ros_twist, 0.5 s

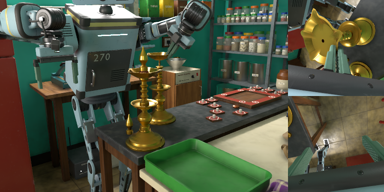R 477 -398 265, 0 0 -100, 0 -100 0, 110. L 471 103 319, -57 -17 -80, 77 25 -59, 4. Base. Camera 1362 -653 449, -79 55 -26, 57 82 -2

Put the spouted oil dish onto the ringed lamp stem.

right_twist: {linear: {x: 0.000, y: 0.000, z: 0.000}, angular: {x: 0.00, y: 0.00, z: 0.00}}
right_gripper: {position: 0.110}
left_twist: {linear: {x: 0.000, y: 0.000, z: -0.025}, angular: {x: 0.00, y: 0.00, z: 0.00}}
left_gripper: {position: 0.000}
cmd_vel: {linear: {x: 0.000, y: 0.000}, angular: {z: 0.000}}
